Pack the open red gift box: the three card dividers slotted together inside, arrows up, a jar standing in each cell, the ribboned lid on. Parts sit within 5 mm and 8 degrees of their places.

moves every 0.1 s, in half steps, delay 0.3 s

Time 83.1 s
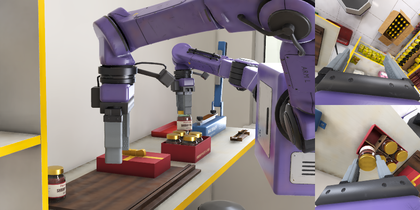C508 R525580738504599490539489408046e570535675 L481557484500600500493500400094e546490432

R500516500504500501500
R503534495509500503500
R507548491513500506500
R507556491513500506500
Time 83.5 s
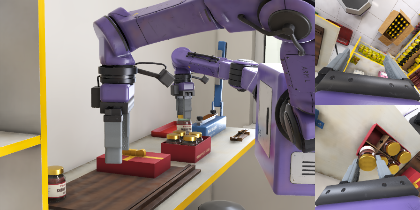C508 R525582738504599490539489408046e570535675 L481557484500600500493500400094e546490432

R505554493511500506500
R501534496
hold
R500500498
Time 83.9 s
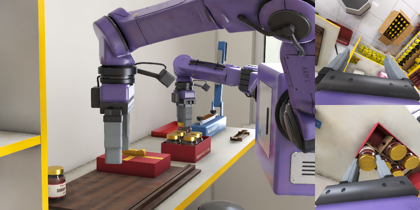C508 R526592737501600498539498408046e581541675 L482557484500600500493500400094e546490432

hold
hold
R500500500500500500522
hold
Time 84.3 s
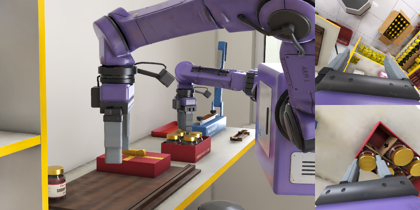C508 R526594737500600500539500408046e583542675 L481557484500600500493500400094e546490432

hold
hold
R502484500
R500458500
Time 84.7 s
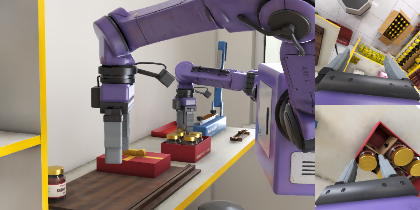C508 R526594737500600500539500408068e583542675 L481557484500600500493500400094e546490432

R492434485
R475422459
R454434426
R437462398
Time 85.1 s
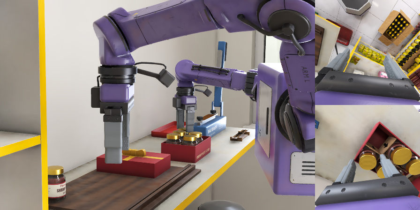C508 R526588736500600500539500408068e583542675 L481557484500600500493500400094e546490432

R426486378
R421498371
R421500369
R421502369
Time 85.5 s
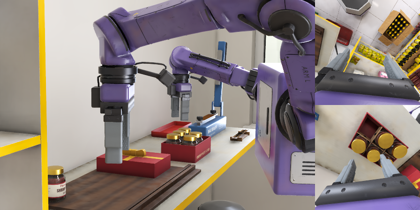C508 R517579723500600501539501408068e585542675 L481557484500600500493500400094e546490432

R420502367
R420502367
R418502367
R419502369
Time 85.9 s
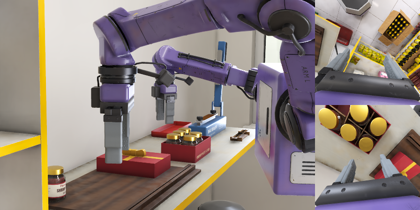C508 R501579696500600501539501408068e581540675 L481557484500600500493500400094e546490432

R421502369e426472493
R421500369e419474486
R420502367e412474479
R418502367e407472472
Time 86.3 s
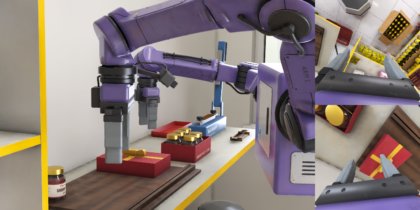C508 R488579675500600501539501408068e570535674 L481557484500600500493500400094e546490432

R418502367
R418502367
R419500369
R419502369e401480435
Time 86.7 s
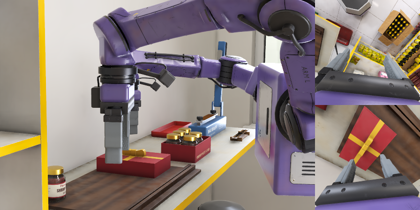C508 R472579648500600500539500408068e552530670 L481557484500600500493500400094e546490432

R419502369500502502500e399486423
R420502367e401490412
R420500367e408494403
R418500367
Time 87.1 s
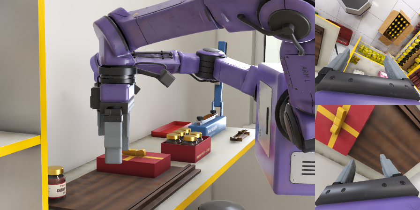C508 R459579627500600500539500408068e534525658 L481557484500600500493500400094e546490432

R419502369
R422502375
R437508395
R456518426
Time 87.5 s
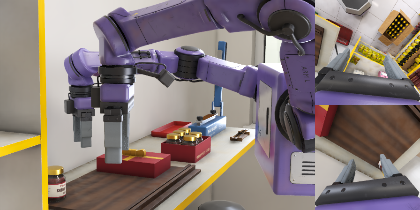C508 R444579603500600500538500408068e517524637 L481557484500600500493500400094e546490432

R475522459
Re491516481
R497506496
hold
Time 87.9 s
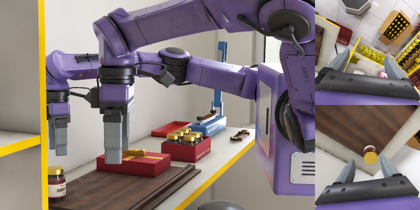C508 R434581585501600500538500408068e509526620 L481557484500600500493500400094e546490432

hold
R500500500500498500500
hold
hold
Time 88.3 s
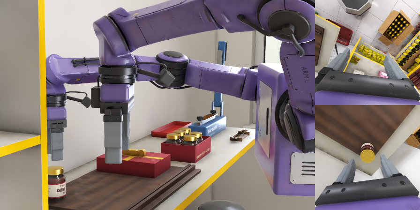C508 R433582584500600500538500408068e509527619 L481557484500600500493500400094e546490432

R500500500
R500512500
R502534502
R502550502
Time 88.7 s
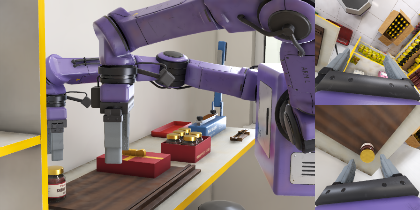C508 R433582584500600500539500408068e509527619 L481557484500600500493500400094e546490432

R502554502
R500540502
R502522500
hold
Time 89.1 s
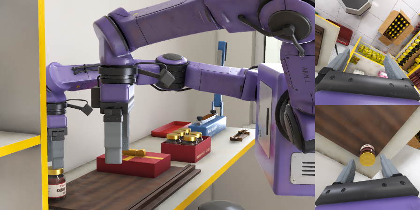C508 R433591584500600500539500408068e509530620 L481557484500600500493500400094e546490432

hold
R500500500
hold
R500500500500500500460
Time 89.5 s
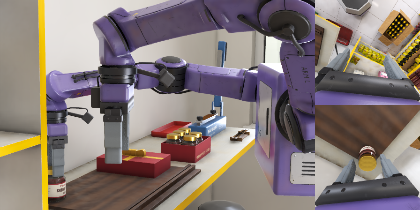C508 R433593584500600500539500408068e509531620 L481557484500600500493500400094e546490432

R500500500500500500460
R500498500500500500460
R500498500500500500490
R500484500500500500490
R500458500500500500490e502486500
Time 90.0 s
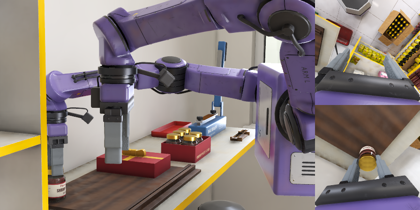C508 R433593584500600500539500408046e509531620 L481557484500600500493500400094e546490432

R500420502e506470501
R505384505500500502500e509454503
R523382529
R548408563498500502500
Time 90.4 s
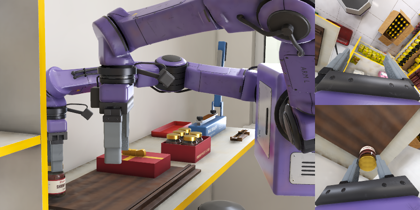C508 R433584584500600500539500408046e509529620 L481557484500600500493500400094e546490432

R572446598498502502500
R587476618e578488638
R592494623498500500500
R594500621
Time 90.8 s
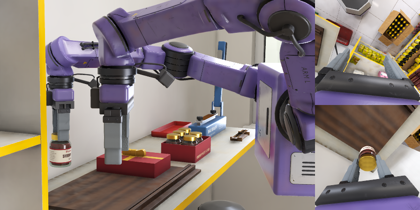C508 R442568596497600500539501408046e516519633 L481557484500600500493500400094e546490432

R592500619498500500500
R594498619e606522593
R594500621500500500500e606532581
R594500621500500500500
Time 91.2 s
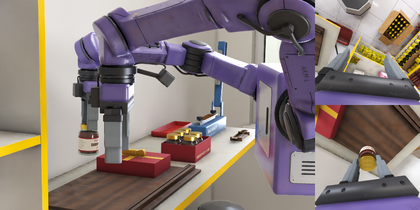C508 R456568616496600499539500408046e533520655 L481557484500600500493500400094e546490432

R592500621498500500500
R592500619498500500500
R592500619
R592500619500498500500
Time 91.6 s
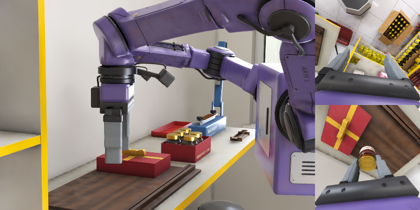C508 R475568642495600498538500408046e553526669 L481557484500600500493500400094e546490432

R592500621
R592500621498500502500
R592500621
R592502619
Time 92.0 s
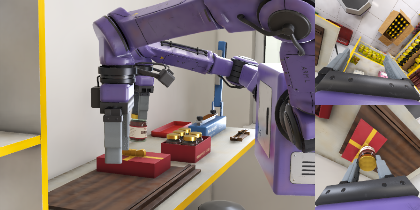C508 R490568661495600498539500408046e573535675 L481557484500600500493500400094e546490432

R592500619500500500500
R592500619
R592500621500500502500e549522490
R592500621e543518489
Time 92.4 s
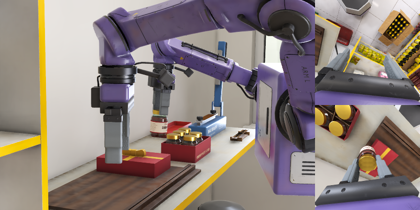C508 R506568683493600497538500408046e587544674 L481557484500600500493500400094e546490432

R592500621500500502500e529516491
R592500621
R589500618
R585500614500500502500e498492502
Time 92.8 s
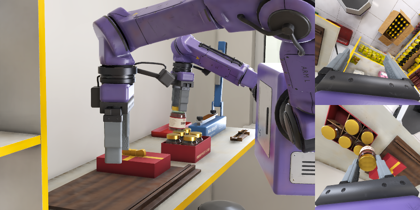C508 R523568706492600497539500408046e595548673 L481557484500600500493500400094e546490432

R572504596e494492503
R553514567
R530516536
R512510514
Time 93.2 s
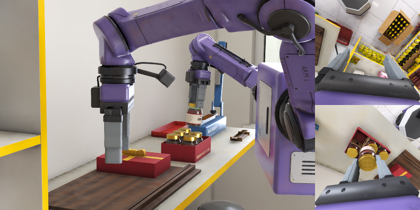C508 R539569728491599496538499408046e595548673 L481557484500600500493500400094e546490432

hold
hold
R500498498
hold
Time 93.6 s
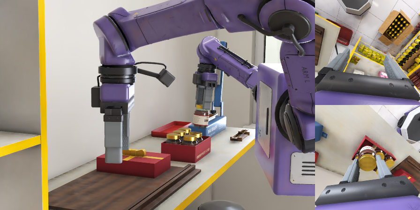C508 R542571731491600496538500408046e595549673 L481557484500600500493500400094e546490432

hold
R500530500498498500500
R500558500
R502560502
R502536502
R504516501
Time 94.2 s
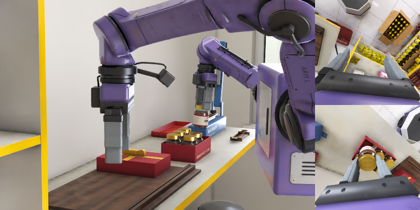C508 R542574731491600496539499408046e596550672 L481557484500600500493500400094e546490432

R506506499
R504508499
R500514500
R496532499503500493500
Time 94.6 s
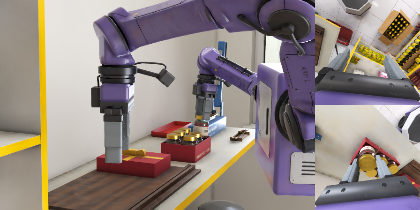C508 R542581732491599495539499408046e597552672 L481557484500600500493500400094e546490432

R491548495506500487500
R491556495508500485500
R493552497504500489500e496512499
R498532498
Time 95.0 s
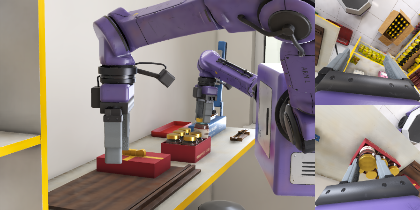C508 R542587731495600497539499408046e597553671 L481557484500600500493500400094e546490432

hold
hold
hold
R500500500500500498500
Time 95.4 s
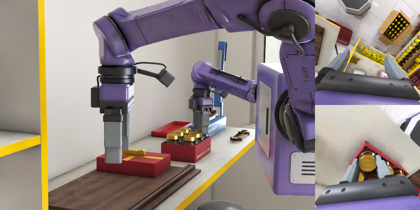C508 R541594731499600499539499408046e597555671 L481557484500600500493500400094e546490432

hold
hold
R500502500500500500522
hold
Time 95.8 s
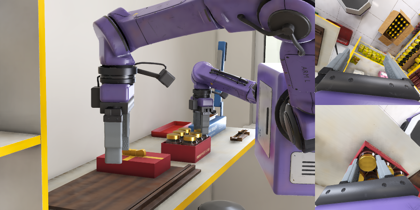C508 R541594731500600499539499408046e597555671 L481557484500600500493500400094e546490432

hold
hold
R500494498
R500472498500504500500
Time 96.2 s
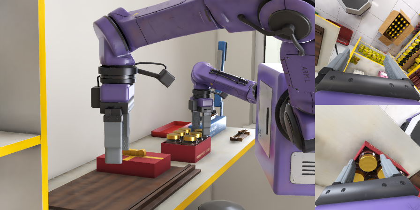C508 R541594731500600499539499408068e597555671 L481557484500600500493500400094e546490432

R497446494500508500500
R478432475500518500500
R455434448500526500500
R430456418500532498500
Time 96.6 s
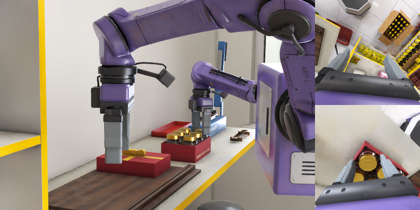C508 R541591731500600499538499407068e597554671 L481557484500600500493500400094e546490432

R415478398500534498500
R407496387500534498500
R405500385500534500500
R405500385500532500500
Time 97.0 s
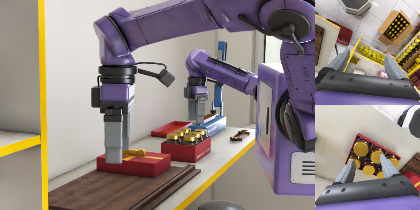C508 R530581718500600500519500402068e596549672 L481557484500600500493500400094e546490432

R405500385498532500500
R405500383498532500500
R405500385498534500500
R405500385500534502500
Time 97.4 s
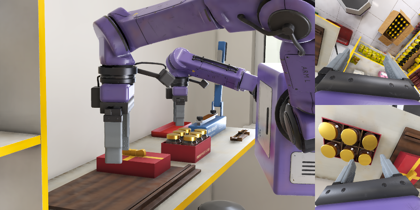C508 R512581697500600500498500400068e591545674 L481557484500600500493500400094e546490432

R405500385500534502500
R407500387500532502500
R413502396498530500500
R435512423498522500500
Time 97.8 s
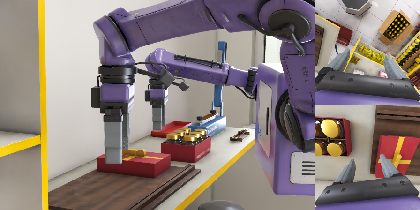C508 R495581676500600501477501403068e578539675 L481557484500600500493500400094e546490432

R458522452498514502500
R482520478
hold
hold
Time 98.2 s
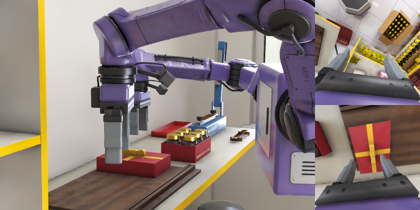C508 R482583660501600500463500407068e565534674 L481557484500600500493500400094e546490432

R498500500500500500500
R498500500
hold
R500502502
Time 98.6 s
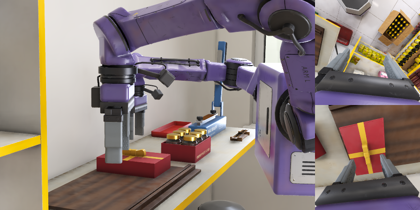C508 R482584659500600500462500408068e564534673 L482557484500600500493500400094e546490432

R503516504
R503534504
R503550504
R500558502
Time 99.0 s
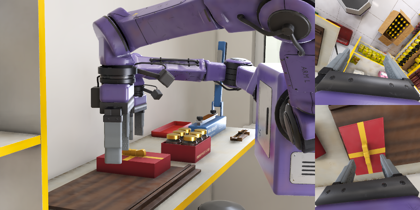C508 R481584659500600500462500408068e564534673 L481557484500600500493500400094e546490432

R500552502
R500542500
R500524500
hold
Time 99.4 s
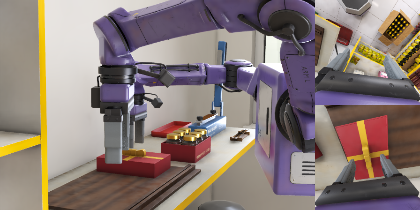C508 R481593660500600500462500408068e564535674 L481557484500600500493500400094e546490432

hold
hold
R500500500500500500460
R500500500500500500460
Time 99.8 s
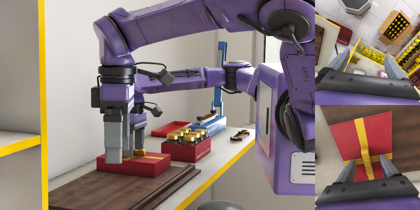C508 R481598660500600500462500408068e564536674 L481557484500600500493500400094e546490432

R500500500500500500460
R502500500500500500473
hold
hold
hold
